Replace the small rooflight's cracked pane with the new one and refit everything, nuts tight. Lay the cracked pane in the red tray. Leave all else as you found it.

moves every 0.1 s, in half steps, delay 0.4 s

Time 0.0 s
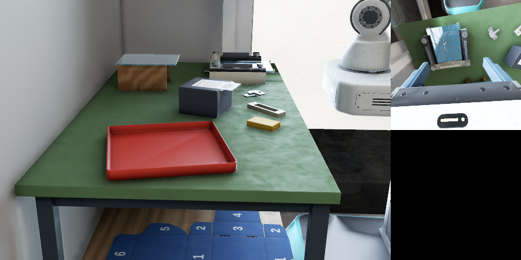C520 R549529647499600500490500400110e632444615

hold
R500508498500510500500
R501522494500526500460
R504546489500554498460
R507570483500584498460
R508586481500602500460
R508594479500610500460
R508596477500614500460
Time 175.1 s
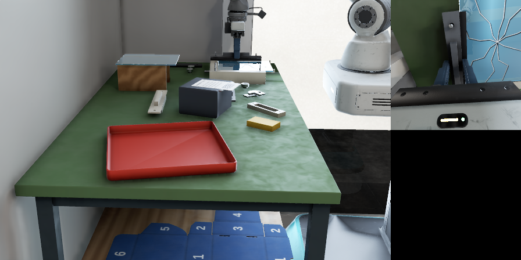C520 R538589684500600500496500400025e587461648

R500494500
R500484500
R500470500
R498460500
R490456500
R478458500
R449472500
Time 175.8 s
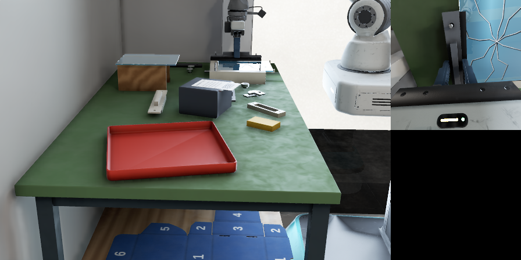C520 R538588684500600500496500400025e587460648

R418484503
R390498501
R378504501
R372506500
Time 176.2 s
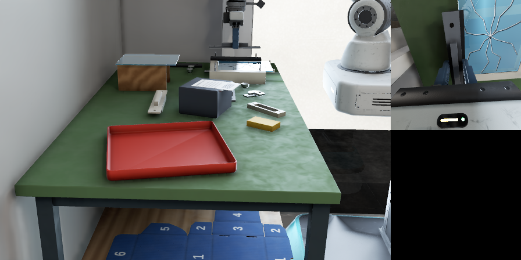C520 R536580684500600500496500400025e590458645

R372506500
R374512500
R376520501
R382536502
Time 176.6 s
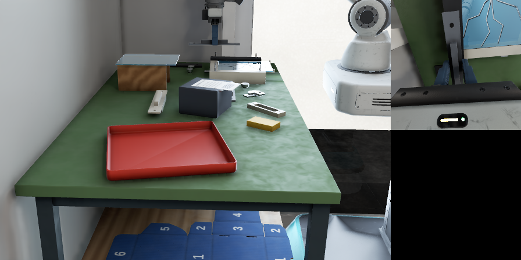C520 R515578684501600500496500400025e579465646

R388552501
R404562502
R424566502
R453564501
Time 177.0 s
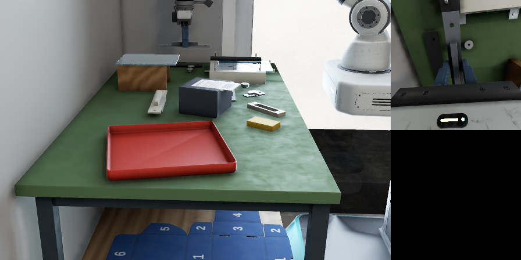C520 R488580684501600500496500400025e562480649

R477558502
R494542501
R500526500
R502512500
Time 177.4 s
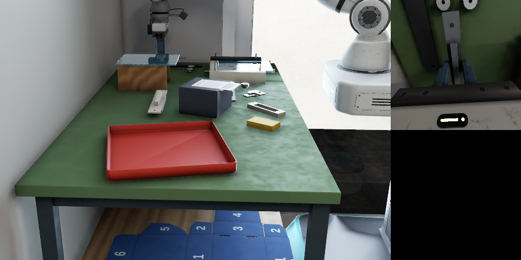C520 R467592685501600500496500400025e548503651

hold
hold
R500500500
hold
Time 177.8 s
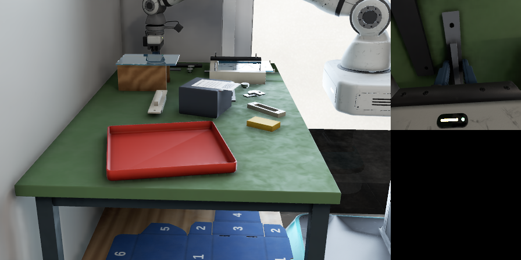C520 R464601685500600500496500400025e545511652

hold
hold
R500500500500500500510
R500500500500500500505
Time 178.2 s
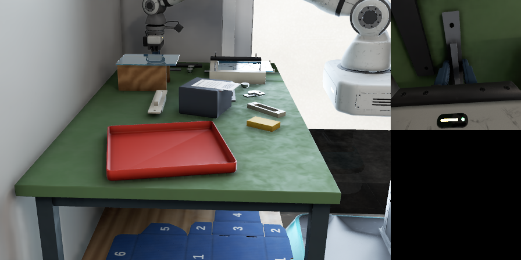C520 R464601685500600500496500400025e545511652

hold
hold
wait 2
R502494500
R504486501
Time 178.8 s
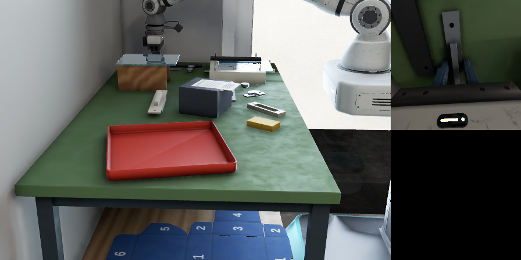C520 R464601685500600500496500400030e545511652

R516466499
R535450498500500500522
R569444499
R598448498
R616452498
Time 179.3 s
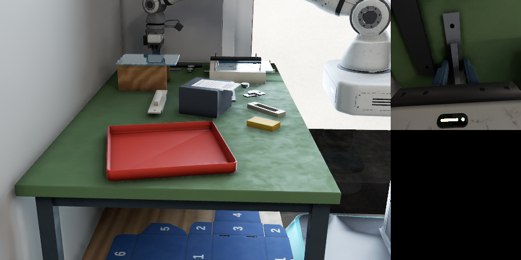C520 R465600685500600500496500400030e545510651

R623454497
R625460497
R627468498
R631480498
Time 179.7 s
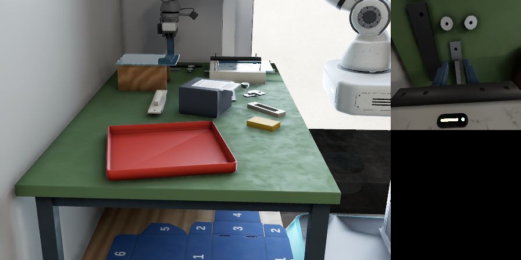C520 R478590684500600500496500400030e554491650

R631490496
R627498498
R616504498
R588516498
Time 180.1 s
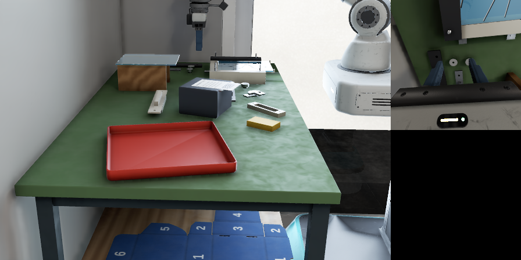C520 R507581684499600500496500400052e571471648

R555530498
R525542499
R508544500
R500534502
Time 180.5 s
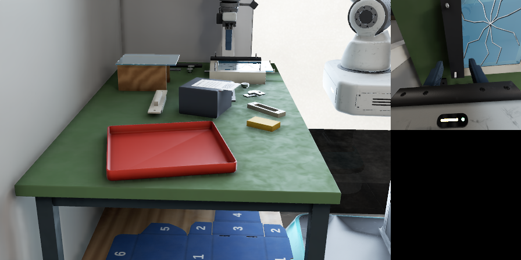C520 R533582683499600500496500400052e587460645

R500522502500500500480
R500510500
hold
hold
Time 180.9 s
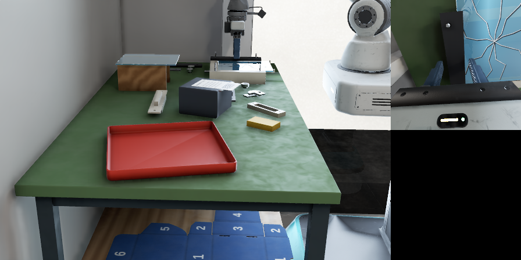C520 R538589683500600500496500400052e587460647

hold
hold
hold
R500502500500500498495
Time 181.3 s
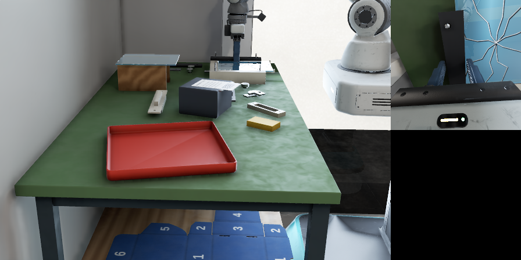C520 R538592683500600500496500400043e585462649

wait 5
R500494500
R500486500
R500472500
R500460502
R498452502
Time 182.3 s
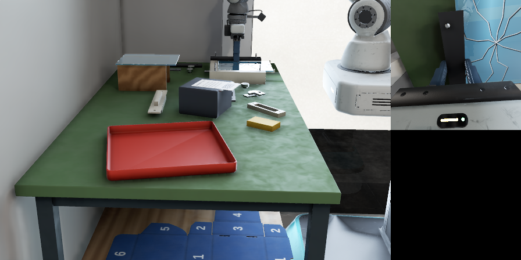C520 R538592683500600500496500400036e585462649

R492452499
R472458495
R449468490
R415480486
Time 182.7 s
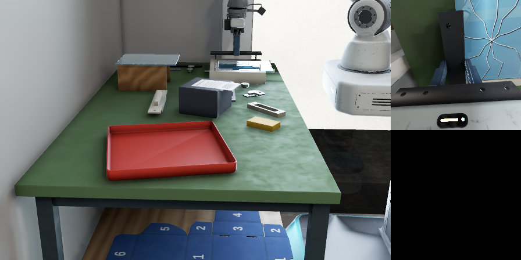C520 R538585683501600500496500400036e588459647

R392490481
R378494477
R376494476
R376494476
